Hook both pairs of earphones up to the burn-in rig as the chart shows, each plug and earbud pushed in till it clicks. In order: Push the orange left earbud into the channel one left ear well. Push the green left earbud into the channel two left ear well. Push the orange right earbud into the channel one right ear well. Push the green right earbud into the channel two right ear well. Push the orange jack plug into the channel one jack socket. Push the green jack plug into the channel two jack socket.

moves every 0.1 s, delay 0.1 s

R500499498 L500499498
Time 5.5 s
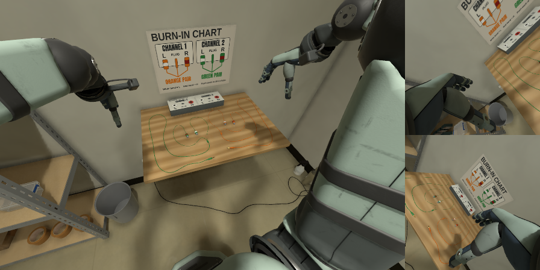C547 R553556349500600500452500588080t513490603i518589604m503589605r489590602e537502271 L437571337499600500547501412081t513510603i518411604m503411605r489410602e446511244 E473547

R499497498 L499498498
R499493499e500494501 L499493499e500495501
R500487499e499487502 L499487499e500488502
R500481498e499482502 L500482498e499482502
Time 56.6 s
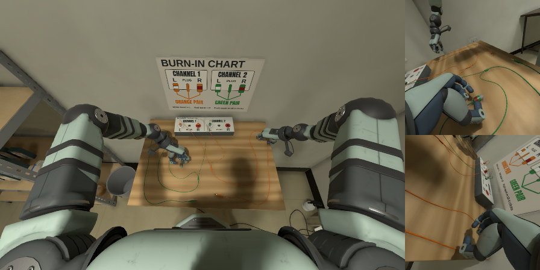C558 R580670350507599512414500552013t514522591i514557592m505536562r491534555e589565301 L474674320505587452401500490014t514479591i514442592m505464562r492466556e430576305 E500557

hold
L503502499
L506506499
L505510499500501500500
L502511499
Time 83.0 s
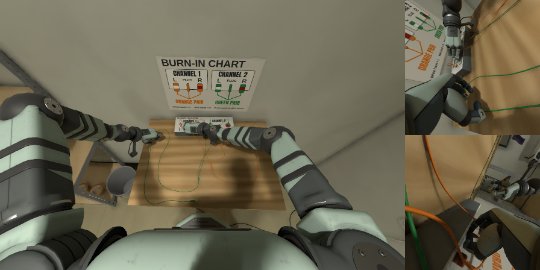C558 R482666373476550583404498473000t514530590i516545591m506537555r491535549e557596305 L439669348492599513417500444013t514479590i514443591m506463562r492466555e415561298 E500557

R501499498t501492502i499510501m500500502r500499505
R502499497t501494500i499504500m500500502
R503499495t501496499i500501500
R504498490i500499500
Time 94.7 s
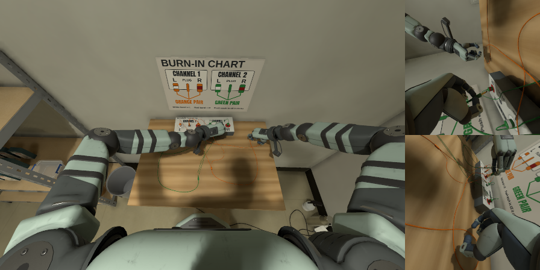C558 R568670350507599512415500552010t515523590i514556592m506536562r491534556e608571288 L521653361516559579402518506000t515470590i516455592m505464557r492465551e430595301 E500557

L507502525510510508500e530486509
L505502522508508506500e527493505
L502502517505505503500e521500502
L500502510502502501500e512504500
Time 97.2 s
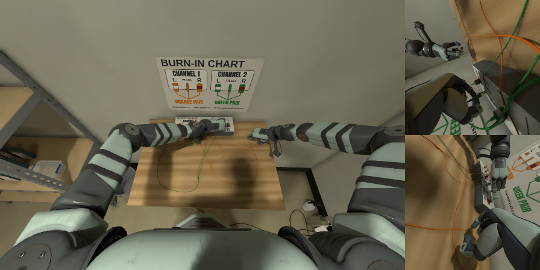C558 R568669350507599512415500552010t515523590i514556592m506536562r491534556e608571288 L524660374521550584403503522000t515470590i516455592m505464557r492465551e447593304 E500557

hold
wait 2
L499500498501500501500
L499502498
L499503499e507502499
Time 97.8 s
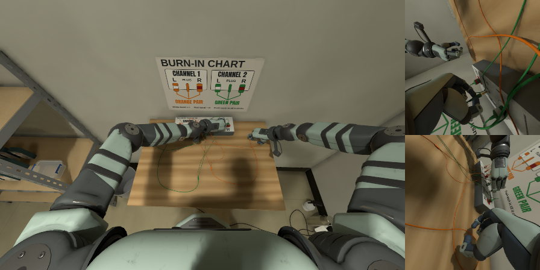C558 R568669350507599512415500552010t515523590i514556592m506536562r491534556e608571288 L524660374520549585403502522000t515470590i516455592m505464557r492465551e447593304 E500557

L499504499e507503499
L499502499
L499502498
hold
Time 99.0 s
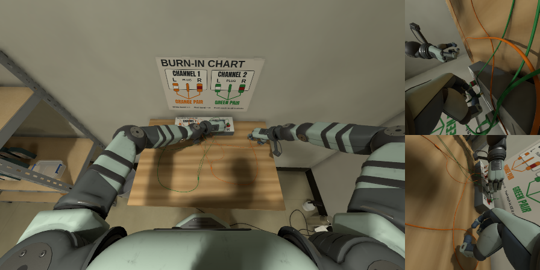C558 R568669350507599512415500552010t515523590i514556592m506536562r491534556e608571288 L524663375520549585403502522000t514470590i516455592m505463555r492464549e449595304 E500557

L499507499t502493497i501507496
L499506498t503492496i502508495
L499505498t503491496i502509495
Lt503490495i502510494
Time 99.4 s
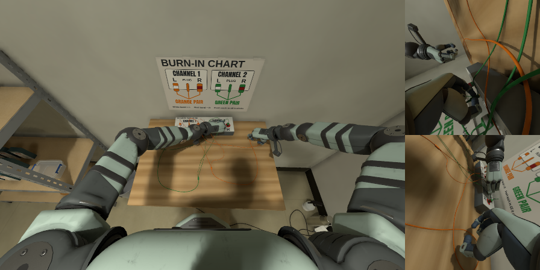C558 R568669350507599512415500552010t515523590i514556592m506536562r491534556e608571288 L524665375520549585403502522000t514470590i516455592m505463553r492464547e450597303 E500557

L499502498t503489495
hold
hold
L499503498
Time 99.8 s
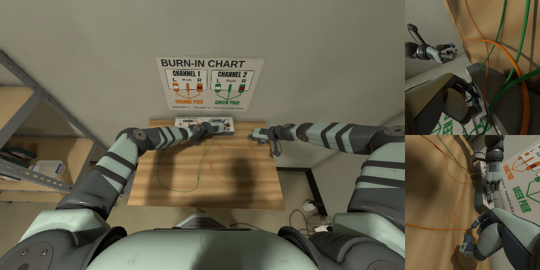C558 R568669350507599512415500552010t515523590i514556592m506536562r491534556e608571288 L524665375520549585403502522000t514469590i516455592m505463553r492464547e450597303 E500557

L499504498
L499505498
hold
hold
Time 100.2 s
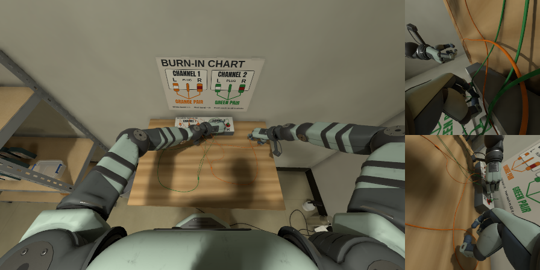C558 R568669350507599513415500552010t515523590i514556592m506536562r491534556e608571288 L524666375520549585402502522000t514469590i516455592m505463553r492464547e451598303 E500557

R501498497501500500500 L499502498t502495498i501506497
R503495493502499499500 L499499498t501500500i500501500
R507493489504498498500 Lt500501500i500499500
R508491487505498497500 Lt500501500
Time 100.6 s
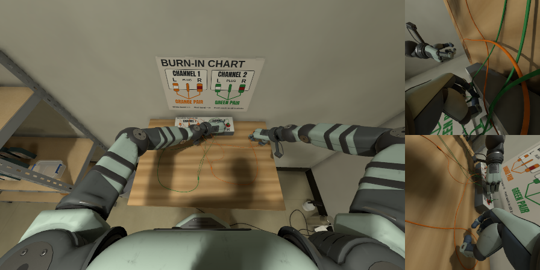C558 R570668348508599515414499551010t515523590i514556592m506536562r491534556e609570286 L524665374520549585403502522000t514470590i516455592m505463553r492464547e450597303 E500557

R508490485505498497500 Lt500501500i500498500
R508490486504498497500 L498499499t500501500i500498500
R507492489503498498500 L498499496t500505500i499495500
R504494492502498498500 L497498492t500509500i498491499m500501504r500501504
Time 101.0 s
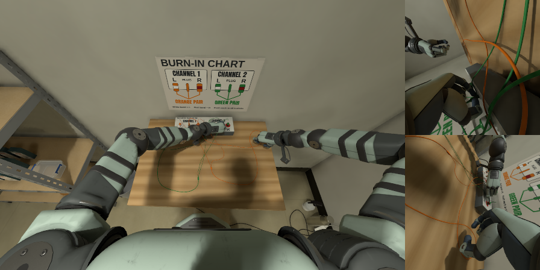C558 R574664343511597522413499548010t515523590i514556592m506536562r491534556e615567280 L524666374520549585403502522001t513471590i516453592m505463553r492464547e450597303 E500557

R501497496501499499500 L494495483t501507500m500501506
L490493474t501503500i499495500m500501507r500501504
R499499499 L483490466498498499500t501499500m500500505r500501504
L475487463495495499500m500500504r500501504e464481501
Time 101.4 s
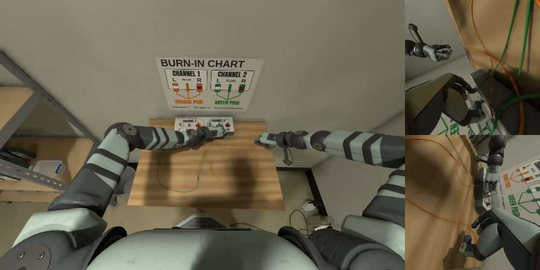C558 R575664342512597523412499547010t515523590i514556592m506536562r491534556e616566277 L521664365520550585402502522012t514478590i514445592m505464559r492465551e444593304 E500557

L465487467491492499500r500501503e458480497
L458488474488490498500
L453491481487489498500
L451495485487489499500
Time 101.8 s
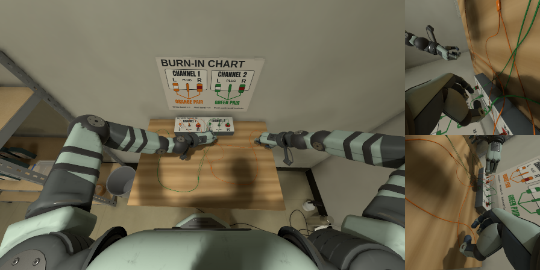C558 R575664342512597523412499547010t515523590i514556592m506536562r491534556e617566278 L505659352510561578401507508011t514477590i514444592m505464562r492466555e427584303 E500557

L450497488487489499500e463487485
L450499490487488498500
L449500491487488498500
L449501492487489499500
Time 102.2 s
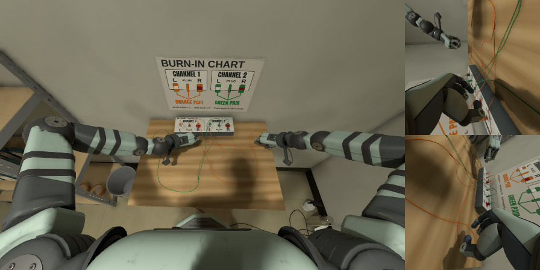C558 R575664342512597523412499547010t515523590i514556592m506536562r491534556e617567278 L483659346499575566401509489011t514477590i514444592m505464562r492466555e411577297 E500557

L449502493487489499500
L449503493487488498500e474491479
L449503493487488498500e475491477
L449504493487489499500e479491478
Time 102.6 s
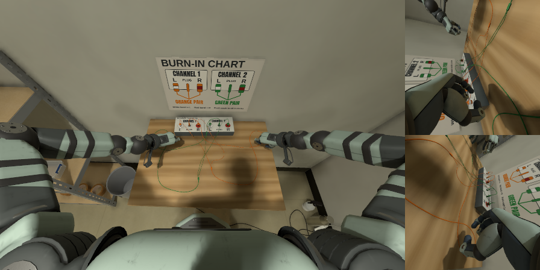C558 R575664342512597523412499547010t515523590i514556592m506536562r491534556e617566278 L460661343492587548405508470011t514477590i514444592m505464562r492466555e398571287 E500557

L449504494487489499500e483493480
L450505494487489499500
L459504496490490499500
L470503497492493499500
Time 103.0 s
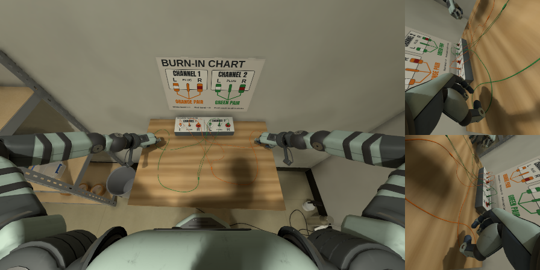C558 R575664342512597523412500547010t515523590i514556592m506536562r491534556e617567278 L438663339487595529412502453011t514477590i514444592m505464562r492466555e390568278 E500557

L484501498
L495499499499499501500
hold
L501500499500500500500
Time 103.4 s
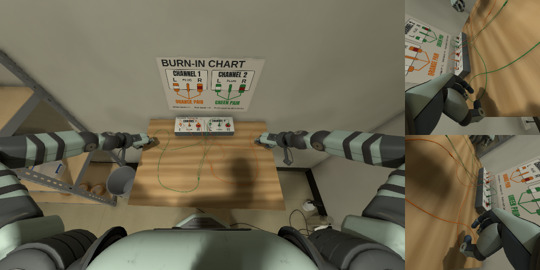C558 R575664342512597523412500547010t515523590i514556592m506536562r491534556e617566278 L432663339486596523414500449011t514477590i514444592m505464562r492466555e388567275 E500557

hold
hold
hold
hold
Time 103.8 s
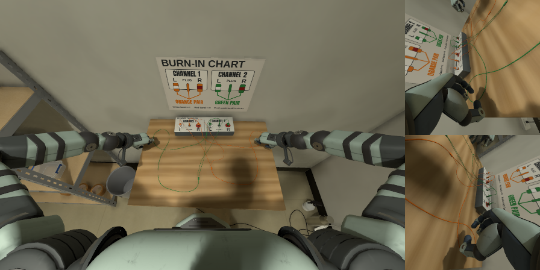C558 R575664342512597523412500547010t515523590i514556592m506536562r491534556e617566278 L432664339486596523414500449011t514477590i514444592m505464562r492466555e388567275 E500557

hold
hold
hold
hold
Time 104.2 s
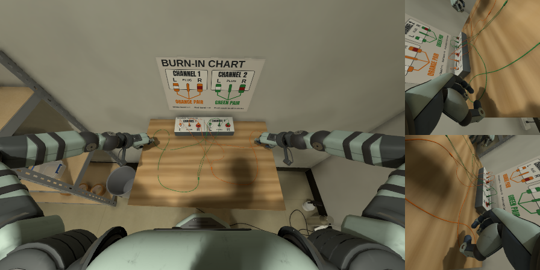C558 R575664342512597523412500547010t515523590i514556592m506536562r491534556e617566278 L432664339486596523414500449011t514477590i514444592m505464562r492466555e388567275 E500557

hold
hold
hold
hold
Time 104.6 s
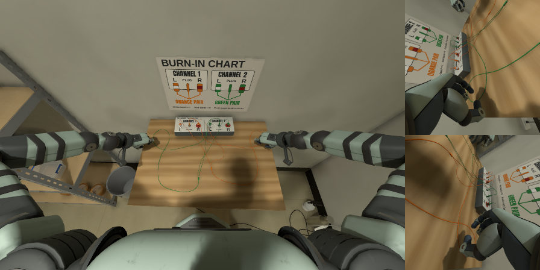C558 R575664342512597523412500547010t515523590i514556592m506536562r491534556e617566278 L432664339486596523414500449011t514477590i514444592m505464562r492466555e388567275 E500557

done
